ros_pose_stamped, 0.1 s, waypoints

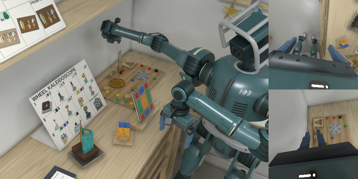R 0 -832 266, -62 -31 -72, -44 90 0, 24. L 415 -31 341, 0 0 -100, 0 -100 0, 110. Base. Camera 1119 415 1145, -58 -55 -60, -72 69 6
right_pose: {position: {x: 0.0000, y: -0.8316, z: 0.2664}, orientation: {x: 0.211, y: -0.904, z: 0.085, w: 0.363}}
right_gripper: {position: 0.0244}
left_pose: {position: {x: 0.4151, y: -0.0309, z: 0.3411}, orientation: {x: 1.000, y: 0.000, z: 0.000, w: 0.000}}
left_gripper: {position: 0.1100}
base: {forward: 0.0000, left: 0.0000, turn_left: 0.000}

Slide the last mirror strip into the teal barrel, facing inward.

right_pose: {position: {x: -0.0663, y: -0.8710, z: 0.2542}, orientation: {x: 0.152, y: -0.914, z: 0.066, w: 0.371}}
left_pose: {position: {x: 0.4151, y: -0.0315, z: 0.3407}, orientation: {x: 1.000, y: 0.000, z: 0.000, w: 0.000}}
base: {forward: 0.0000, left: 0.0003, turn_left: 0.000}
